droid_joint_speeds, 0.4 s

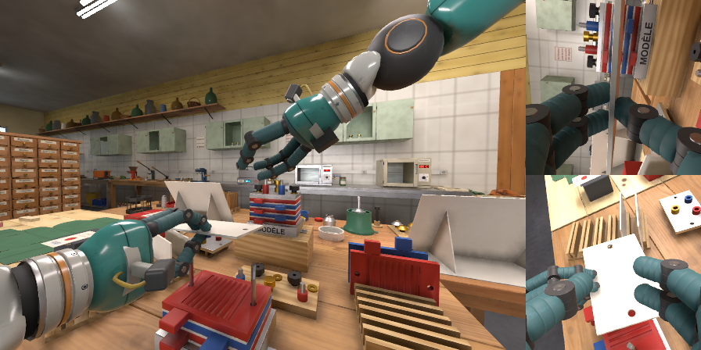R joints 138 58 -127 116 -59 -3 -76, 502 20 301, 41 74 -53, 78 -58 -22, 30, tips 0 -24 145, 12 23 146, -12 23 146. L joints 15 33 -25 132 -10 -36 42, 488 114 188, 92 -40 -3, -5 -3 -100, 0, tips 0 7 145, 12 -8 146, -12 -8 146. Torso joints 471. Base. Head 1 1. Camera 198 1 293, 100 1 -3, 1 -100 0

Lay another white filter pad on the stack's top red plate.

[-0.01, 0.00, 0.01, 0.00, 0.00, 0.00, 0.00, 0.76, 0.000, 0.000, 0.000, 0.000, 0.000, 0.000, 0.000, 0.000, 0.000, -0.52, -0.52, 0.02, -0.13, -0.71, 0.71, -0.06, 1.00, 0.000, 0.000, 0.000, 0.000, 0.000, 0.000, 0.000, 0.000, 0.000, 0.000, 0.000, 0.000, 0.000, 0.00, 0.00]
